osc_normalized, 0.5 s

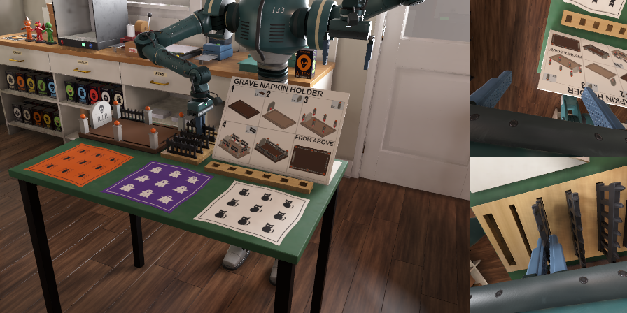R 367 -128 61, 0 0 -100, 100 0 0, 6. L 374 371 373, 0 0 -100, 0 -100 0, 110. Base. Camera 1633 599 634, -82 -38 -42, -43 90 2

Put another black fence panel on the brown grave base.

[-0.024, -0.125, 0.497, 0.000, 0.000, 0.000, 0.93, 0.000, 0.000, 0.000, 0.000, 0.000, 0.000, -1.00, 0.000, 0.000, 0.000]
